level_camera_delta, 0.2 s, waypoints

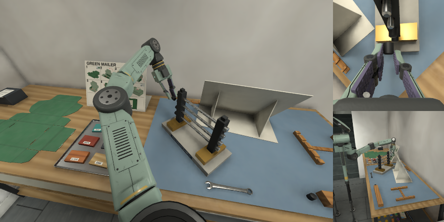R 26 377 562, 41 85 -34, -81 17 -56, 19. Base. Camera 560, 0 66 75, 100 0 0

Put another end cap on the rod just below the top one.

R501503492496499502481 B500500500
